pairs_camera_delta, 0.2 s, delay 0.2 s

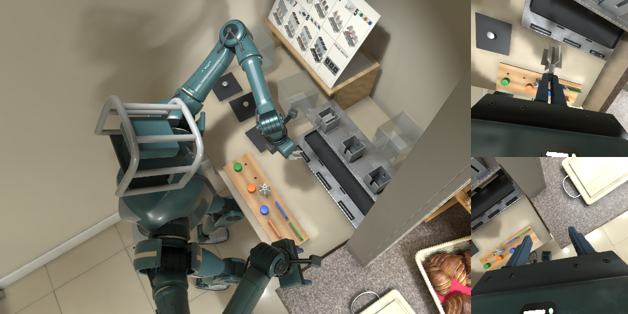R 177 290 1020, 52 30 80, 18 88 -45, 72. L 163 -15 1274, 30 39 87, 58 65 -49, 6. Base. Camera 1392, -11 -42 -90

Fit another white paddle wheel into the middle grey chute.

R: position x=+0 y=+0 z=+0 rotation rx=+0.0 ry=+0.0 rz=+0.0 | L: position x=+50 y=-12 z=-31 rotation rx=+10.6 ry=+12.5 rz=-5.0 grip=-6 | base forward=+0 left=+0 turn_left=+0.0
